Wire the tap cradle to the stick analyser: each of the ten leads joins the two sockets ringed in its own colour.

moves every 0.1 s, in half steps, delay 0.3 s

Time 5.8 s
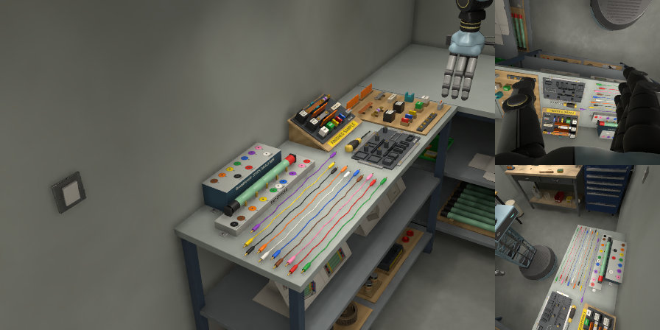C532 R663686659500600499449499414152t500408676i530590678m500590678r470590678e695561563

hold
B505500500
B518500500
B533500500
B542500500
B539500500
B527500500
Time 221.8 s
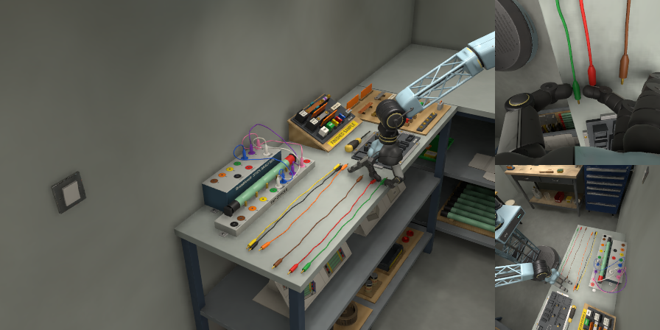C532 R601775649496600504434495575016t500479658i530623659m500519660r470625657e702643645

Rm500495500
Rt500501499m500496498r500499501
R500498498t500508495i500499500m500485491r500494505
R500490498t500514490i500496503m500476483r500493506
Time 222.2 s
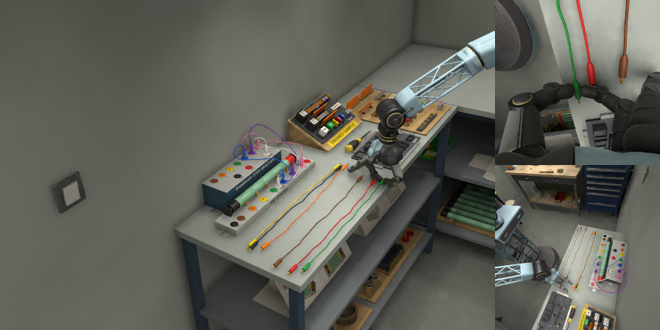C532 R601774649496600504434495575006t500483658i530622660m500513660r470625657e702643644

R500480500t500516489i500493506m500474481r500492506
R500464500t500518489i500494504m500473481r500492506
R500456500i500495503r500492506e513476491
R500466500i500496503r500492505
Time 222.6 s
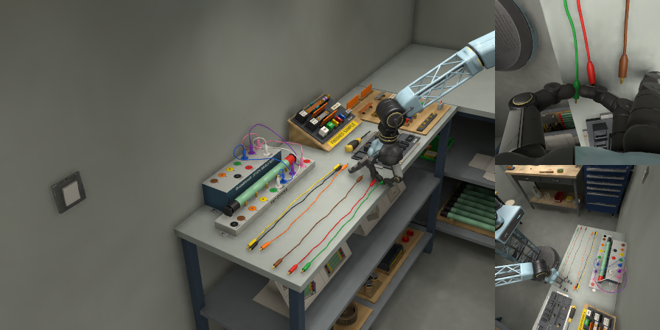C532 R601773649497600504434495575004t500484657i530617663m500511660r470620660e702642644

R500486500i500492505m500472480r500492505
Ri500493504r500492505
Ri500497502r500492505
Ri500497501r500492504
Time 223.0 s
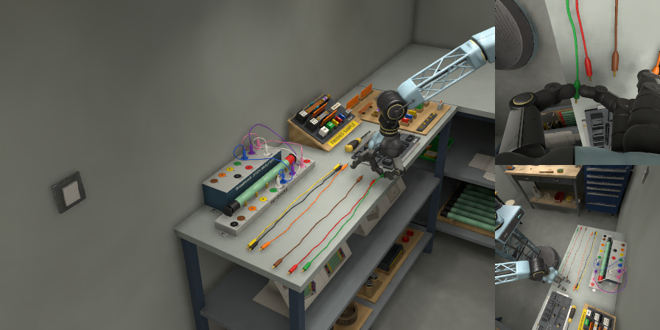C532 R602766649496600504434495575003t500485658i530610668m500512660r470611667e704638643

R492486499504506502500m500472479r500492504
R482468496510514505500
R467456493517524510500i500496502r500496502
R449458489523534514500i500495502
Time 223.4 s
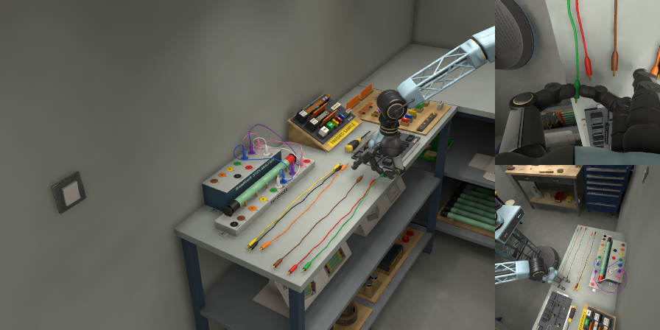C532 R601766649497600504434495575003t500485658i530604672m500512660r470601673e704638643

R437464488527540516500e456474494
R431470488526540518500i500496502e454494502
R431474488526540522500e447500503
R427476489528540527500e436498502
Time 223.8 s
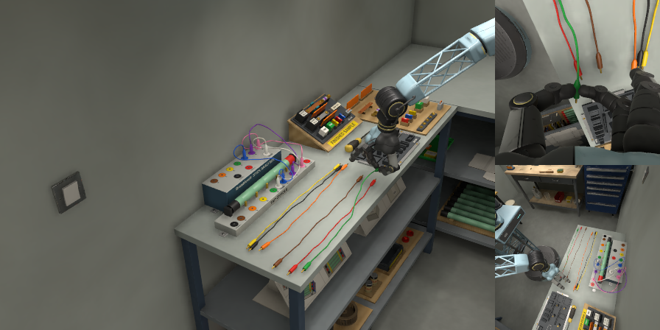C532 R595759648492599515447483583003t500485658i530599675m500512660r470595676e699630640

R423480487528540529500e429512506
R421482487525540530500e425526509
R419486487525540534500e421538511
R419486485525538536500e417546508
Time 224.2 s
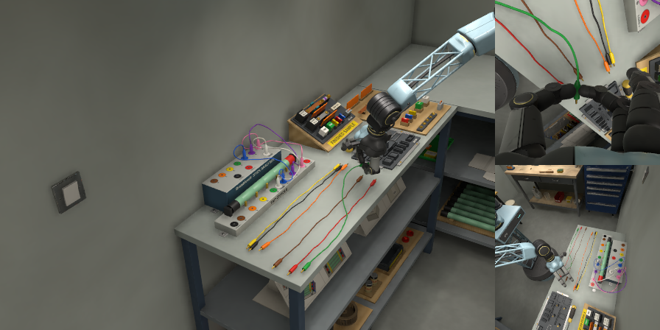C532 R581753646485592536477462589003t500485658i530595676m500512660r470595676e688629640

R417490484525536538500e415556508
R417492486524534542500e409562504
R417494486524532544500e409568502
R417496484524530544500e408572498
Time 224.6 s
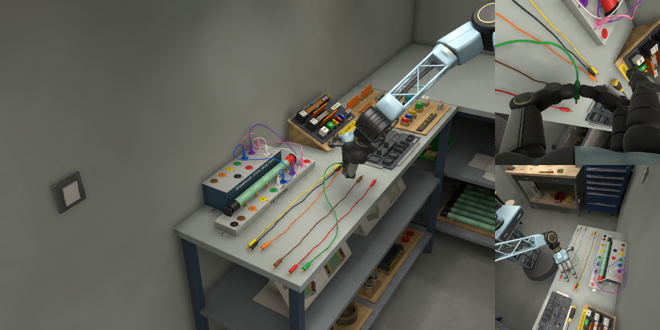C532 R564749644479580555512446583003t500485658i530595677m500512660r470595676e673635642

R419498485522528546500
R417500488522526548500
R419502489522524550500
R417506488522522550500
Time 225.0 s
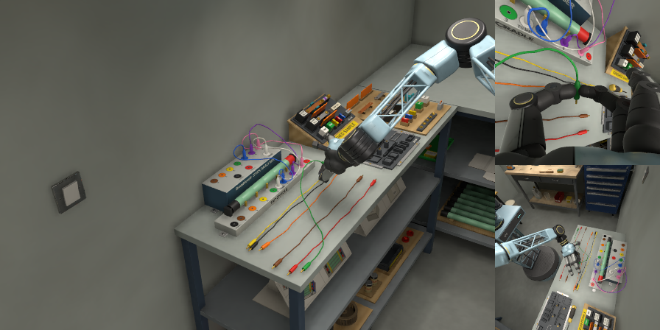C532 R547747642472563573547443567003t500485658i530595677m500512660r470595676e655649643

R417508486521520552500e412588470
R417510488521516552500e419590466
R419516489521512554500
R421520489521510554500
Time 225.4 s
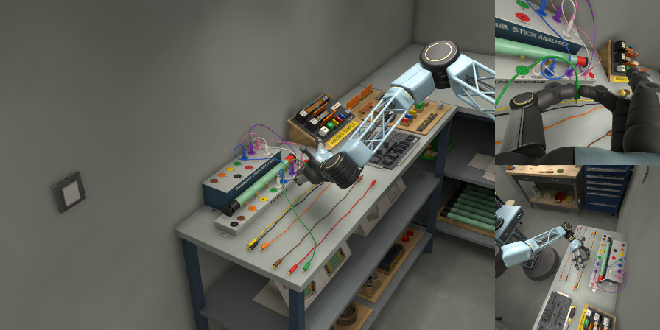C532 R530747640469542585575456549003t500485658i530595677m500512661r470595676e636664639

R427528489519506552500
R441530491516504542500t500518489m500471479
R458532494511500529500
R476528498507500515500
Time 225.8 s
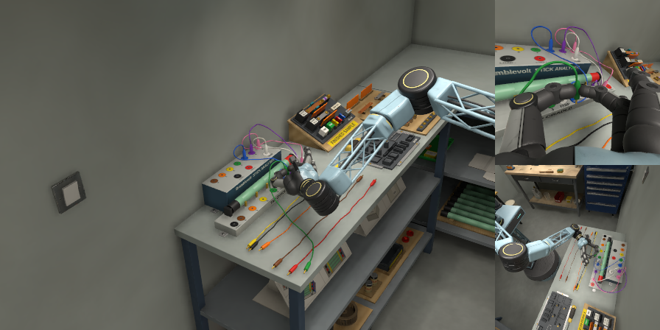C532 R514749638467518593592482536003t500485658i530595677m500512661r470595676e620681631

R490526501
R498516502
hold
hold
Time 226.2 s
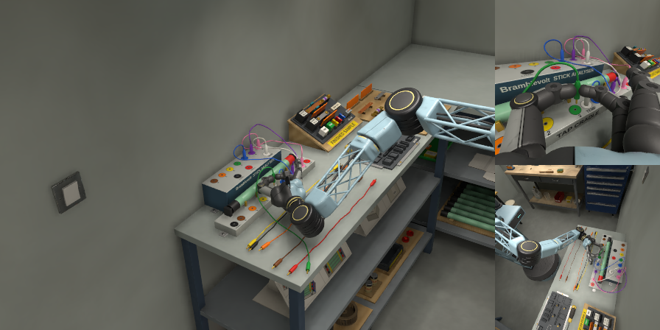C532 R504755636467503594594500533003t500486658i530595677m500512661r470595676e611693624

hold
hold
hold
hold
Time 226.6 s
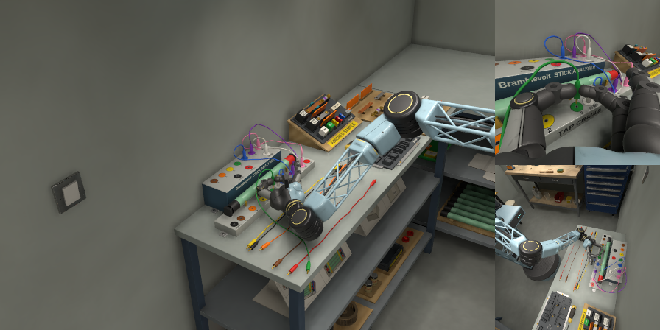C532 R504757636467502594594500533003t500486658i530595677m500512661r470595676e610694623

hold
hold
hold
hold
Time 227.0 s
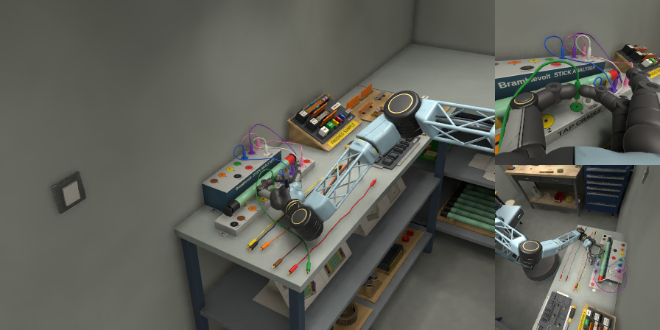C532 R504757636467503594594500533003t500486658i530595677m500512661r470595676e610694623

hold
R500504504
R499510506
R500512504
R500512500
R500510498
R500510500
R500508500
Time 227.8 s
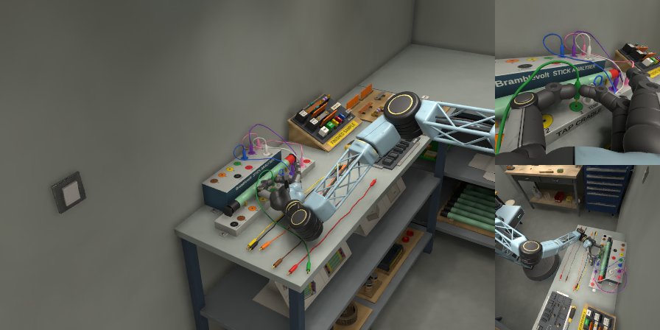C532 R503758637467502594594500533003t500486658i530595677m500512661r470595676e610695623

R500506500
R500504500
hold
hold
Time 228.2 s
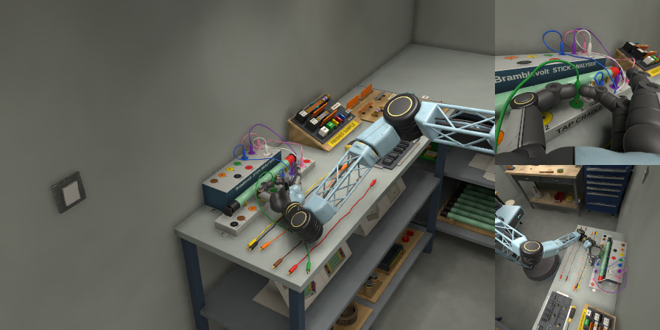C532 R503760637467502594594500533003t500486658i530595677m500512661r470595676e610696623

hold
R500506500
R500512500500500502500
R500520500
R500526500
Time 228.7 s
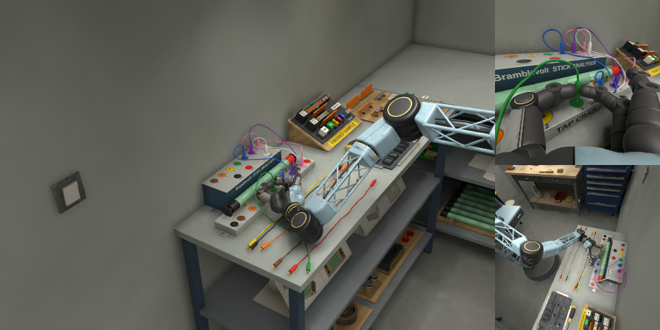C532 R503761637467503594594500533002t500486658i530595677m500512661r470595676e610697622

R500524500
R498524500
hold
R500516500
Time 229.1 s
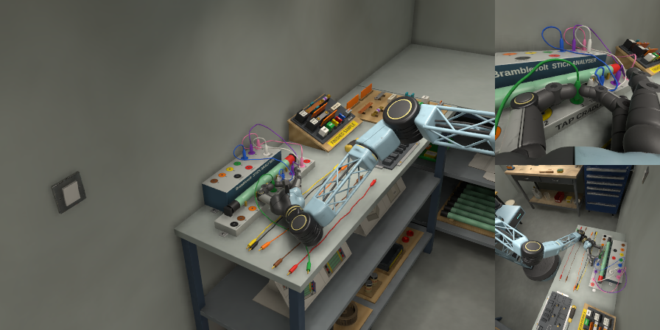C532 R504763637467502594594501533002t500486658i530595677m500512661r470595676e610698622

hold
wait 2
R500506500
R500498500
R500496500t500518488m500469478
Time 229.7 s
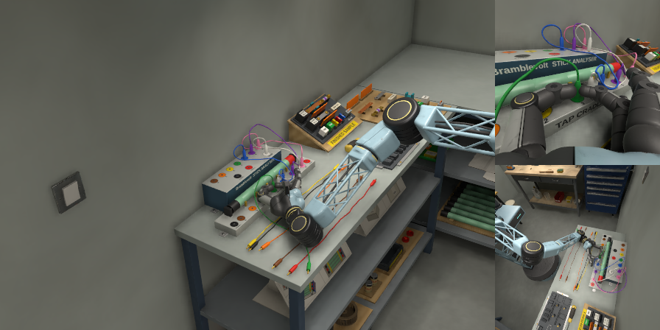C532 R503764637467502594594501533002t500486658i530595677m500512661r470595676e609699621

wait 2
Rt500509494m500483490
R500498500t500500499m500499500
Rt500499500m500501500
hold
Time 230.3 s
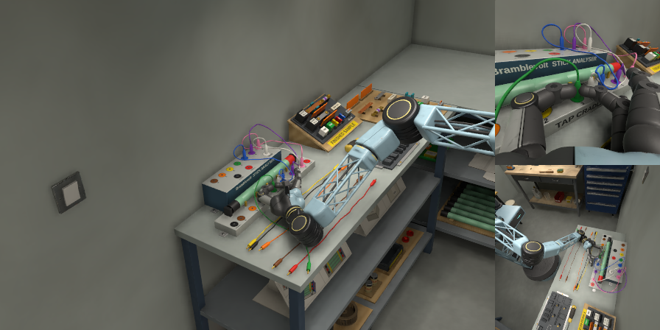C532 R504764637467502594594500533002t500486658i530595677m500512661r470595676e610699622

R498500502t500499500m500501500
Rt500498500m500501500
Rt500494500i500502499m500505500r500502499
Rt500493500i500516491m500508499r500515492
Rt500495500i500519489r500520489
Rt500498500i500519488m500502499r500520488
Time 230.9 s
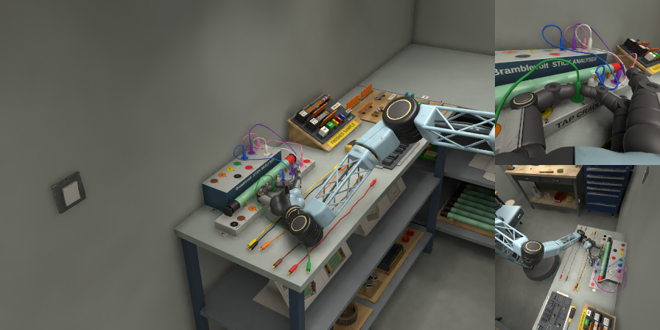C532 R503763637467502594594500533006t500485658i530595677m500514661r470595676e609698622

Ri500515489r500515489
Ri500511491r500510492
Ri500507494m500499500
R500502500i500504497r500505496
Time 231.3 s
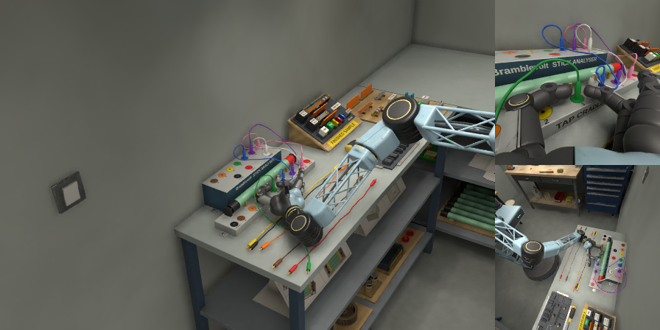C532 R503764637467502594594500533018t500479658i530613666m500521660r470614666e609698622

Rm500499500
R500502498
R503500492r500502498e506506503
R505498484
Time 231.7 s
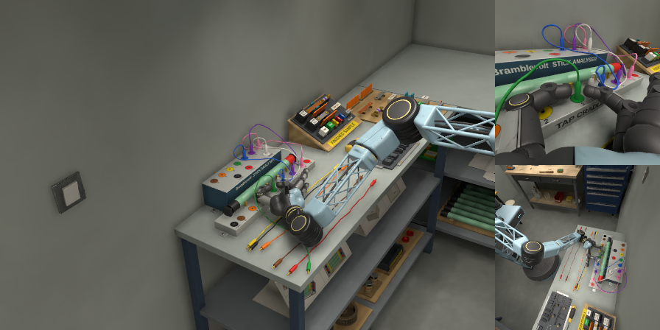C532 R503764637467502594594500533018t500479658i530624657m500520660r470623659e609699622

R510492477
R511482469
R514470459494500497500
R517464449482500494500
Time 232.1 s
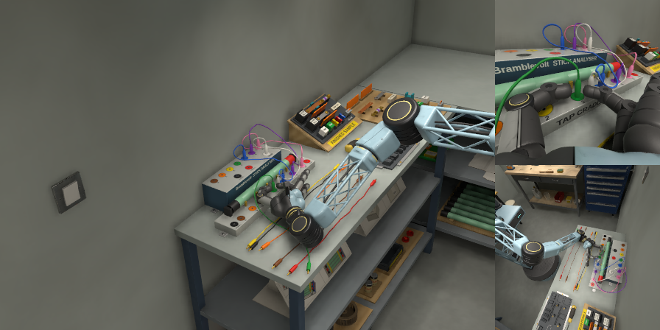C532 R504764636467503594594500533017t500479658i530625657m500519660r470623659e610700622

R522460438469500489500
R525464426455502486500
R524466418447502483500
R522470412445502483500
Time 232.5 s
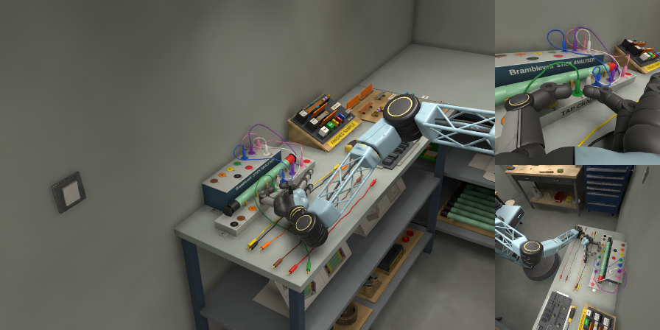C532 R507759627467508594594500534017t500479658i530624657m500519660r470623659e610696623

R522474412445502483500e513490511
R522480412443504485500e501462506
R522484412443506487500e492432501
R520488411443506487500e490416499
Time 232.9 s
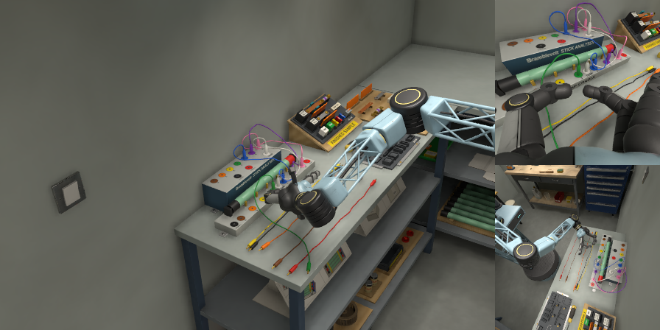C532 R511753611470542586594502533017t500479658i530624657m500519660r470623659e615693627

R520494411443508487500
R520498411443512487500
R520502411441514487500e500480500
R518508411443518489500
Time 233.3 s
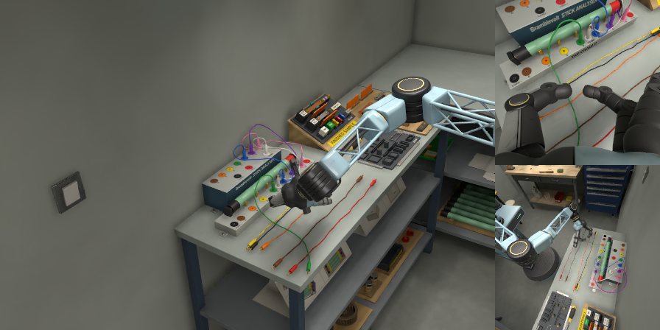C532 R516750592477573564596505529017t500479658i530624657m500519660r470623659e614682627

R518508411447524491500
R518522411449530491500
R516524413457538492500e495574489
R516528411465544493500e490576483
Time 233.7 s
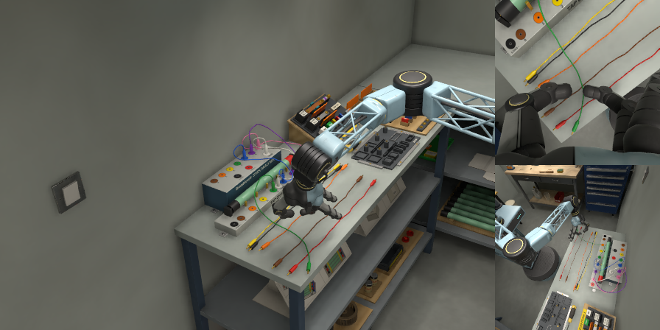C532 R520750574488593534598506518017t500479658i530624657m500519660r470623659e614679628

R515534421474544496500
R511536441486536497500
R510534461494524499500
R504530476
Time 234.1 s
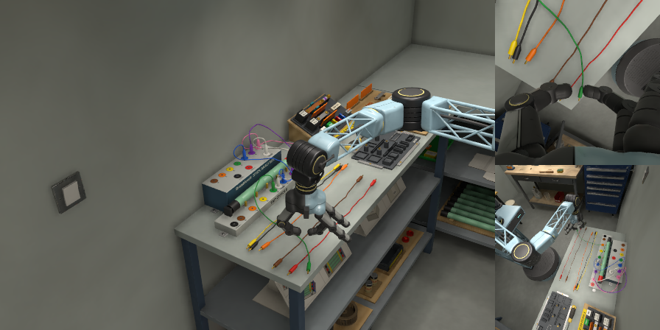C532 R524754555498600507600503491017t500479658i530624657m500519660r470623659e613693626

R501522490498504500500
R500510498
hold
hold
